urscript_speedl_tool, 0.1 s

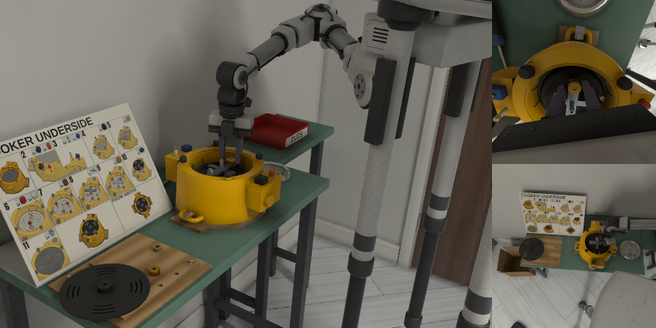R -19 559 1300, 1 100 0, 97 -1 -23, 31. Base. Camera 1447, 2 41 91, 100 -4 0

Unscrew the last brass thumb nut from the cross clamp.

speedl(in_tool([-0.001, 0.001, 0.003, 0.00, 0.00, 0.00]), a=5)
rq_move(255)
set_base([0.000, 0.000, 0.00])
